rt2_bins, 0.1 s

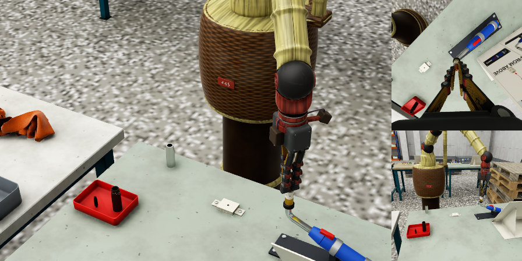R 607 427 221, 0 0 -100, 56 83 0, 8. Base. Camera 1686 933 1209, -67 -47 -58, -56 83 -3

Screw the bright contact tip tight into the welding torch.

0 127 127 128 128 128 83 255 128 128 128
